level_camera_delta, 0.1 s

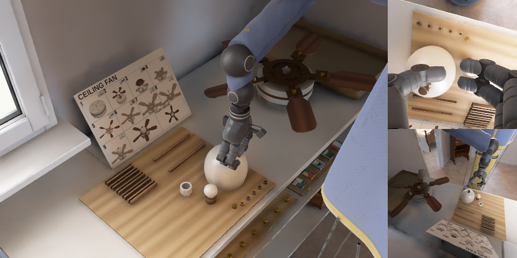R 103 1015 997, -2 100 0, -55 -1 -83, 18, tips 0 -21 158, 15 20 160, -15 19 160. Base. Camera 1996, -2 66 75, 100 3 0

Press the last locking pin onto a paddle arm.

R495537466500498498501t500500500i500500500m500501500 B500500500
